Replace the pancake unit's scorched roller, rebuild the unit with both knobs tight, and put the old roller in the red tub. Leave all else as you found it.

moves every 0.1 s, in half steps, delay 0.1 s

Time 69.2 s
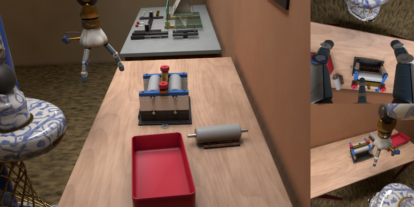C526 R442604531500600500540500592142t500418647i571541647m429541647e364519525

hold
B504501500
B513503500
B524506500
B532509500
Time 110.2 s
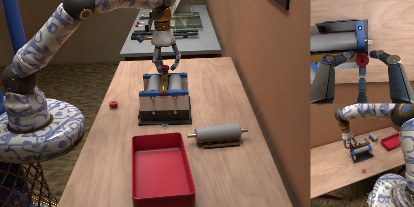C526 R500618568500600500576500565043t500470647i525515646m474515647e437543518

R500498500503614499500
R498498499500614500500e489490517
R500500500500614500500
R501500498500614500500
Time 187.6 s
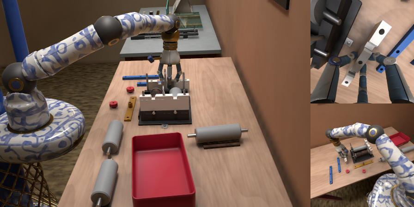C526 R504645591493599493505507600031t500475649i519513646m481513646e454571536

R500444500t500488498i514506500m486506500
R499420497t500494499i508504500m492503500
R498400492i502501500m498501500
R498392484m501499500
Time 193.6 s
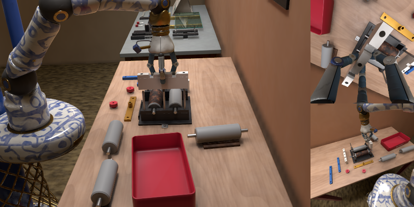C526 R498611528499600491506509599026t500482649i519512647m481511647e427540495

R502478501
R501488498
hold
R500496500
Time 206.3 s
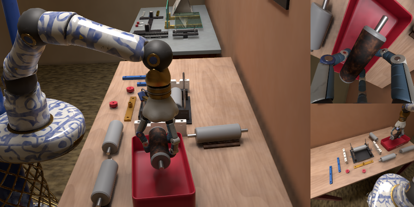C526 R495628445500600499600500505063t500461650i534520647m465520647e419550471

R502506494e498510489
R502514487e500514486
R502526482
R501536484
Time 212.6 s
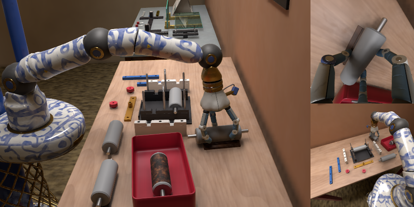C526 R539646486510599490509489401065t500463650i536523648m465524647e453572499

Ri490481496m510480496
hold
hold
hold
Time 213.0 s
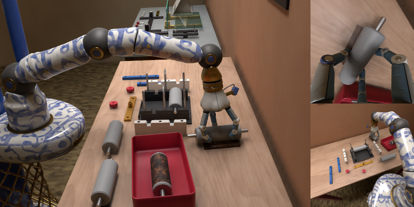C526 R539646485510599490508489401065t500460650i536520647m464520647e453572499

R499490502
R498474503
R495444508500494500500
R487420516501488503500
R472412535502478504500
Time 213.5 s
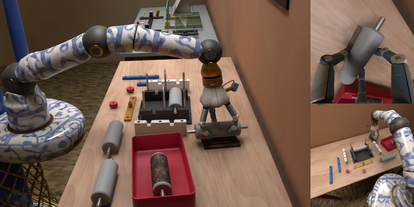C526 R538639487510599490511489401063t500459651i535519647m466518647e451567500

R459414552501466506500e460432502
R446420567501456506500
R442432574503450507500
R437442581504448508500
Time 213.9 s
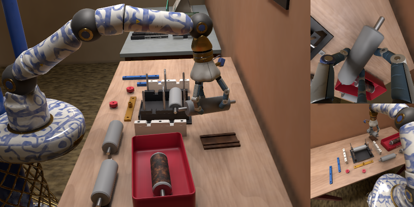C526 R531624496509599493533490406063t500459651i535519647m466518647e444556501

R435448584504446508500
R435454584504444508500
R434458586506442506500
R432462589506442506500
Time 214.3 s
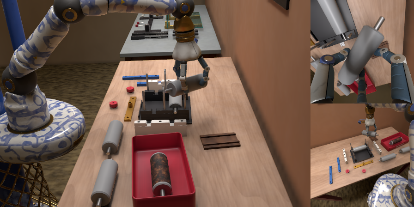C526 R516612516506600499570495429063t500459651i535519647m466518647e431540504

R430464588507442504500
R430472588507440504500e460468507
R433484588505442503500e465474506
R441512579506448502500
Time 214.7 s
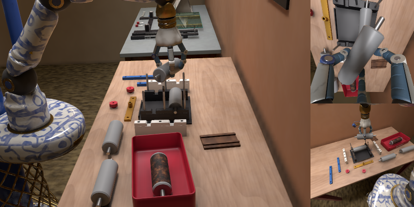C526 R502605534503600504593499464063t500459651i535519647m466518647e422533507

R450542565506456502500
R464572543506470502500
R479590529503482502500
R490592515502490501500
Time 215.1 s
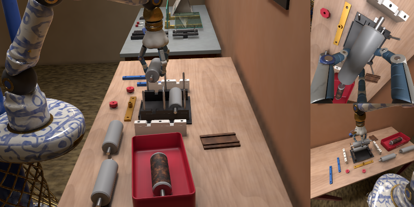C526 R492616547501600508600500491063t500459651i535519647m466518647e422533507

R496580507
R497558501
R499540497
R500522500
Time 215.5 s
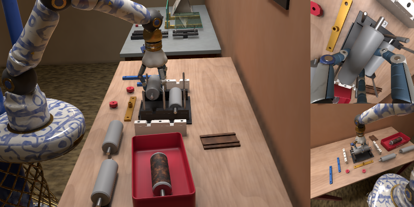C526 R491631548500600508600500494063t500459651i535519647m466518647e426536506

R500510500
hold
hold
hold
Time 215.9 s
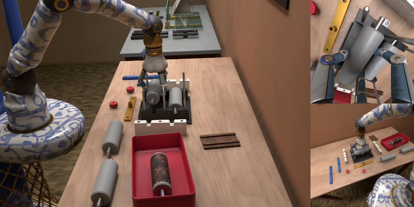C526 R491634548501600509600500494063t500459651i535519647m466518647e427536506

hold
R502508497503500499500
R503518495506500499500
R503532495504500501500
R501538498e518518488
R500536500
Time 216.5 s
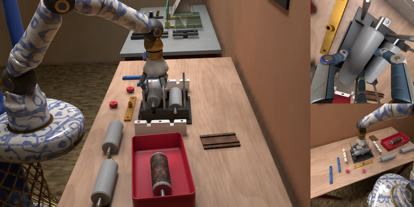C526 R492638547501599511600500494063t500459651i535519647m466518647e428538505

R500526500
R498516499
hold
R500502500
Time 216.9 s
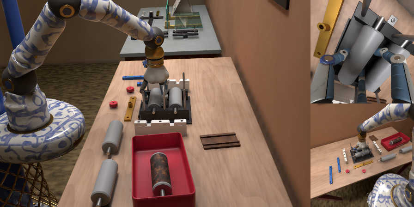C526 R492644547501599511600500494063t500459651i535518647m466518647e431541504

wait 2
Rt500511499i499500500m501500500
R500500500t500501500i499500500m500500501
Rt500499500i501500500m499500500
Rt500498500i501499500m499499500
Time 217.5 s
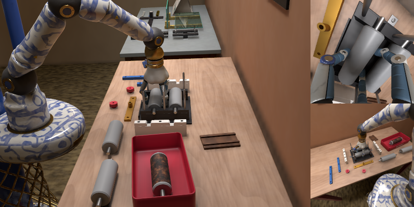C526 R492644547501599511600500494066t500457651i535520647m465520648e431541504

Rt500498499i502500500m498500499
R500498500t500498499i503501500m497500500
R500488500t500493497i508504499m493504499
R500472500t500492497i510506500m491506500
R499446502t500497497i506504499m493505499
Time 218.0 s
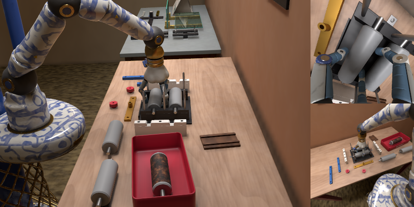C526 R492641547501599511600500494080t500450648i542523647m459523647e430540504

R498420499t500501499i501502500m498502500
R499402497500498500500t500503500i498499500m501500500
R501392496500494500500t500502500i497498500m503499500
R501400484498482499500
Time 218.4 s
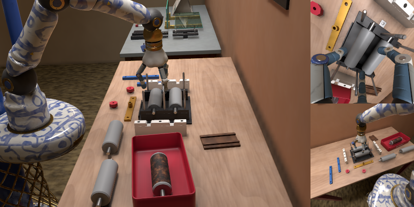C526 R492622547501599511600499496082t500452647i543524647m457524647e422534505

R500416467495466497500t500501500i498499500
R501446443492444497500e486498474
R503478426489424498500
R505504412488410497500
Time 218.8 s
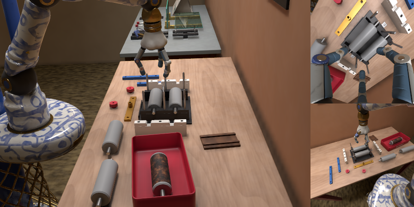C526 R492610536500600507594497533079t500453647i541523647m459524647e418532501

R503516408487404498500
R501528407486404500500
R503540408486404503500e505524448
R503554416488410504500e510530444
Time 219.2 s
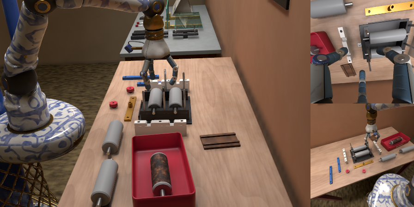C526 R493614519500600499558501581079t500453647i541523647m459524647e418534494

R503566426488422504500e511532450
R502570446491442503500
R502566468494464501500
R500554486497482501500
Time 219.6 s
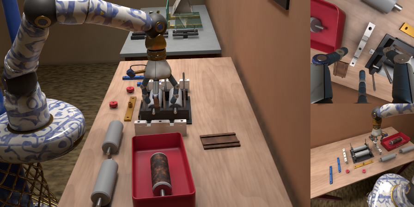C526 R493629505499600492509508599079t500453647i541523647m459524647e421542483

R499536494
R500520500
R500510500500500500500
hold
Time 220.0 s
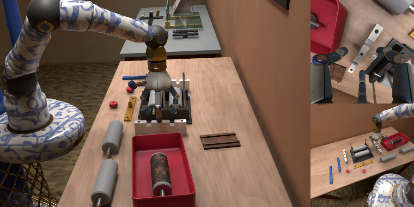C526 R493635504499600491506509599079t500453647i541523647m459524647e423544482

hold
hold
R500510500t500506500i495497500m505497500
R500524500t500511500i490495500m510494500
R500542500t500511500i490494500m510494500
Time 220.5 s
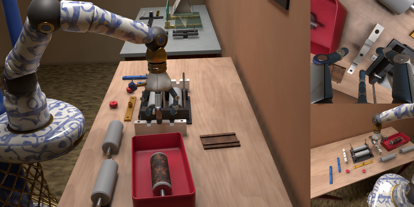C526 R493637504499600491506509599069t500458647i537521647m463522647e423545481

R500552500t500507498i491495498m509495498
R501546503t500502500i498499500m502499500
R499532502t500505499i494497499m506497499
R498514499t500514497i485491495m515491495
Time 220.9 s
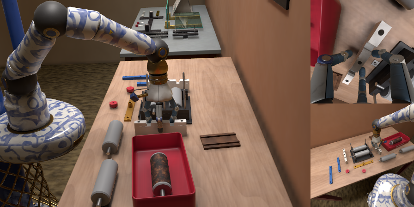C526 R493647504499600491506509599052t500465646i529517646m470517646e427548481

R498504499t500503499i496498499m504497499
R500500500t500495501i505503501m495503501
Ri509505503m491505503
Rt500508501i494497502m506497502
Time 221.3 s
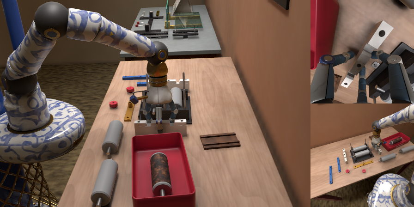C526 R493647504499600491506509599048t500467646i528516646m472516646e427548480

Rt500511502i492495501m508496501
Rt500514500i491495500m509495500
Rt500516497
Rt500518495
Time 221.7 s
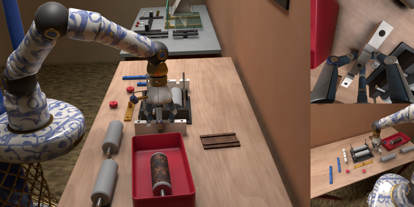C526 R493647504499600491506509599028t500480647i520512647m480512647e427548480

Rt500518495i497497499m503497499
Rt500517494i496493498m504493498
Rt500519493i494488497m505488497
Rt500519492i493483495m506483496
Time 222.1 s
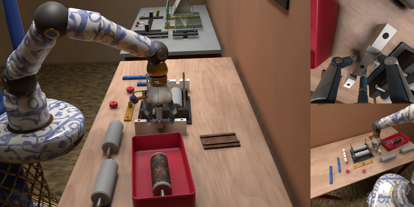C526 R493647504499600491506509599026t500486648i519515648m481515648e427548480

Ri492481493m507481494
Ri491480492m508481493
hold
hold
R500490500
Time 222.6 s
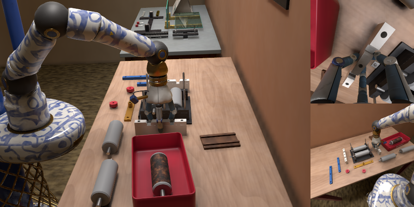C526 R493647504499600491506509599025t500484649i519513647m481513647e427548481

R500476500
R500450500e483484501
R501426503e478478505
R502408508
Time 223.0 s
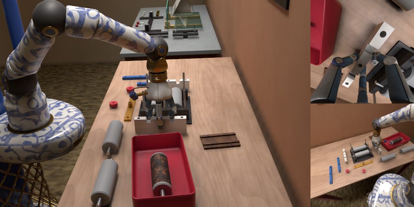C526 R493640504499600491506509599025t500484649i519513647m481513647e424545481

R502398516
R504394527
R506402542
R510418562
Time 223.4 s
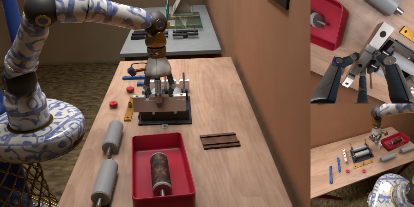C526 R494619508499600491506509599025t500483649i519513647m481513647e420539487

R511436574
R513456571e524502533
R510472562e524506525
R507490543
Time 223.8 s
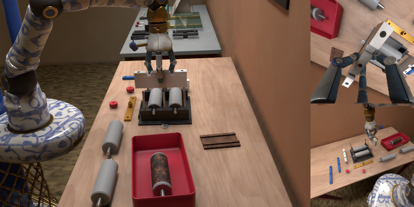C526 R496607522499600491506509599025t500483650i519513647m481513647e424538494

R505502529
R503506514
R501506503
hold
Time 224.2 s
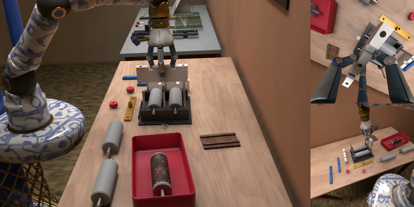C526 R497607528499600491506509599025t500483650i519513647m481513647e426539496

hold
hold
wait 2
R502506501497500498500
R502514501
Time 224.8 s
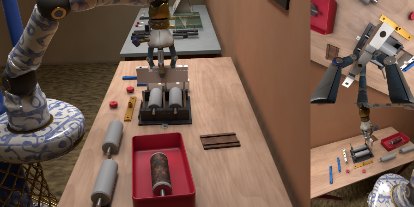C526 R498608528500600491506509599025t500483650i519513647m481513647e426539496

R501516503496500499500
R500516500
R500514500
R498510499
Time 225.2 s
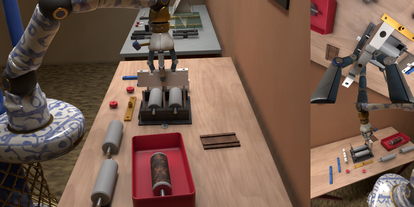C526 R498612528500599489506511599025t500483650i519513647m481513647e427540496

R498506499498500499500
hold
R500500500
hold
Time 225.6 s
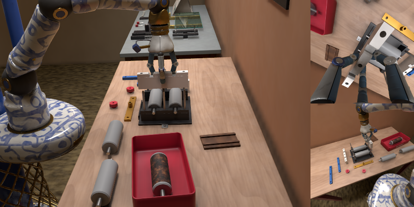C526 R498613528500599488506512599025t500483650i519513647m481513647e427539496

hold
R500508500
R500516500
R500524500
R499530502
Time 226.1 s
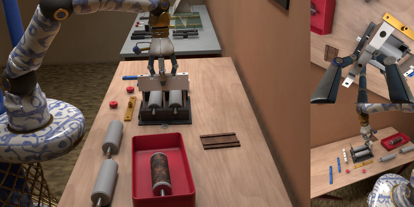C526 R498616528500599488506512599025t500483650i519513647m481513647e427540496

R499542502
R500554500
R498558499
R500554500e518520488
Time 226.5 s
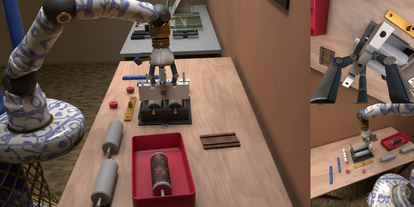C526 R498627528500599488506512599025t500483650i519513647m481513647e430543495

R500544500
R500530500
R498516499
R500506500
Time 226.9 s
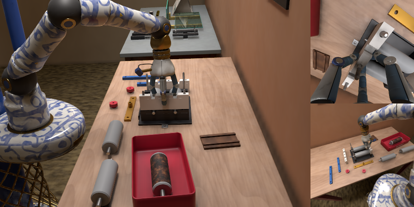C526 R498634528500599488506512599025t500483650i519513647m481513647e433546494

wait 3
Rt500511496i500499500m501499500
Rt500501500i499500500m501500500
Rt500499500i501500500m499500500
Rt500498500i501499500m498499500
Rt500498499i502500499m497500499
R498498499t500497499i503500499
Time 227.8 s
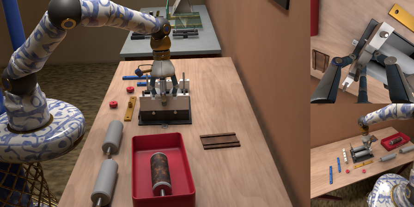C526 R498634528500599488506512599029t500481650i520514648m480514648e433546494

R498488499t500490497i509503499m492503499
R500472500t500486498i513505500m489505500
R500448500t500487498i512505500m488505500
R500430500t500493499i506503500m494502500
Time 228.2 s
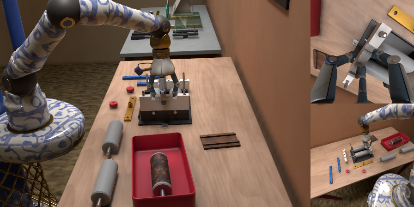C526 R498631528500599488506512599050t500469647i529518647m471518647e431544494

R500426500i501500500m499500500
R501436503i498499500m502499500
R501458513t500501500i497498500m503498500
R501476527
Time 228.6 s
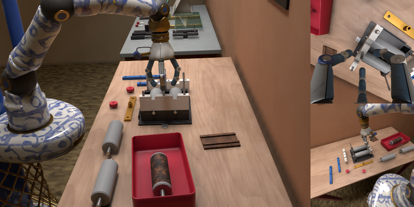C526 R498616528501599488506512599056t500465647i532519647m468518647e428540496

R505484554502500501500
R509486578
R510490598e539520547
R511490608e541526554
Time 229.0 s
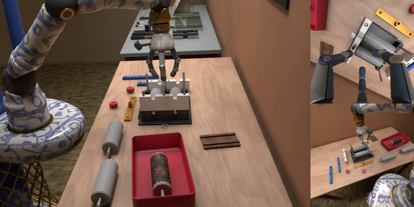C526 R499613538500599489506511599053t500466647i530518647m470517647e431541501

R510490609503500499500
R510490612
R511490610503500499500
R510494612
